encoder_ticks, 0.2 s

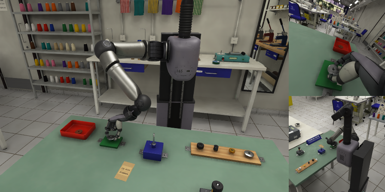R joints 108 55 37 116 58 92 13, 425 -335 30, 41 -24 -88, -46 -89 3, 18, tips 12 18 104, 13 59 106, 6 38 54, -8 35 48. Torso joints 815. Base. Camera 1029 -161 501, -91 -5 -42, -5 100 0
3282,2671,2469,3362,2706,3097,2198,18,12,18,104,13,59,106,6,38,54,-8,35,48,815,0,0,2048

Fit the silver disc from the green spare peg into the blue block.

3330,2687,2473,3394,2721,3125,2169,3,13,26,103,14,52,104,6,38,54,-8,35,48,815,0,0,2048
